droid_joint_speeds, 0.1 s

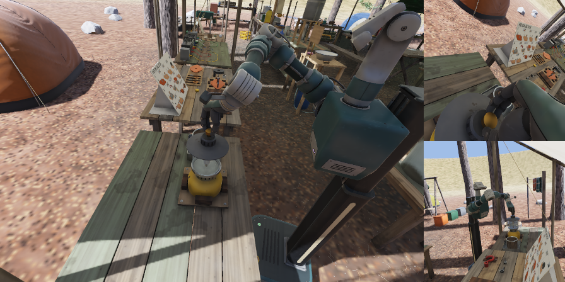R joints 120 3 -100 99 -90 101 -46, 472 99 1058, 4 5 -100, 74 -68 0, 20, tips 15 25 124, 24 61 125, 6 60 126, -10 41 57, -22 42 52. Torso joints 640. Camera 329 629 1441, 19 -76 -62, -95 -30 8

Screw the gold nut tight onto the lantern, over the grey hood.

[-0.42, -0.37, 0.15, -0.95, 0.60, 0.95, 1.60, 0.94, 0.000, 0.000, 0.000, 0.000, 0.000, 0.000, 0.000, 0.000, 0.000, -0.003, 0.012, -0.006, 0.000, 0.000, 0.000, 0.011]
